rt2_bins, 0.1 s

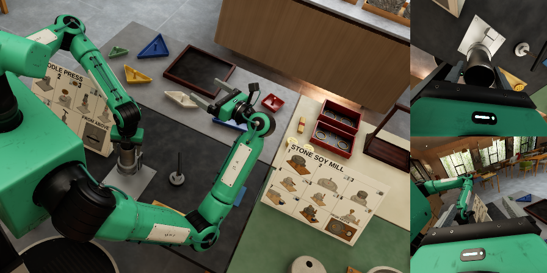R 583 -164 575, -4 100 -7, 100 4 -9, 110. L 421 13 217, 2 2 -100, 65 -76 0, 72. Base. Camera -114 -615 1337, 56 33 -76, 66 -73 17

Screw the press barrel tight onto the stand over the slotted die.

0 128 128 128 128 128 128 0 128 128 128 127 128 170 88 128 128 128
